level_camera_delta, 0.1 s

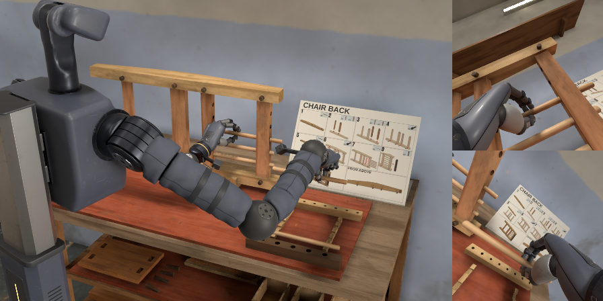R 280 832 1533, 13 95 27, 39 -30 87, 10, tips 15 34 124, 23 59 125, 6 59 125, -10 42 56, -22 42 51. L 22 788 1765, 65 33 68, -15 94 -31, 10, tips 15 -34 124, 23 -59 125, 7 -59 126, -10 -42 57, -22 -41 52. Base. Camera 1000, 0 43 90, 100 1 0

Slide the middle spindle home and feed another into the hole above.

R507469536518500492490t501511497i499495498m500495498r500500500l500500500 L494500504500500500490t501494498i499504499m500505499r500500500l500500500 B500500500
